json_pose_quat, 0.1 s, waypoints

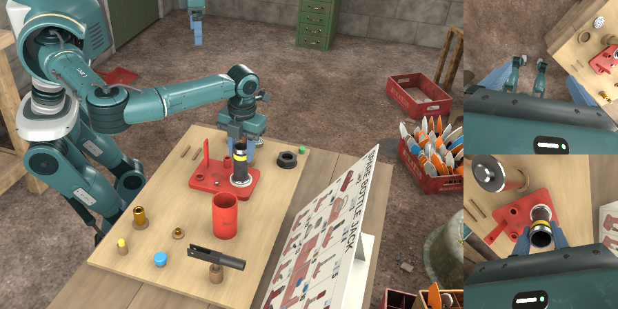R 479 -430 115, 0 0 -100, 78 -63 0, 39. L 413 -54 287, 0 0 -100, 0 -100 0, 110. Base. Camera 296 -1338 828, 14 78 -61, 99 -17 0
{"right": {"position": [0.479, -0.430, 0.115], "rotation": [0.000, -0.903, -0.430, 0.000], "gripper": 0.039}, "left": {"position": [0.413, -0.054, 0.287], "rotation": [0.000, 1.000, 0.000, 0.000], "gripper": 0.110}, "base": [0.000, 0.000, 0.000]}

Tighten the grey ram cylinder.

{"right": {"position": [0.479, -0.431, 0.115], "rotation": [0.000, -0.904, -0.427, -0.001], "gripper": 0.023}}
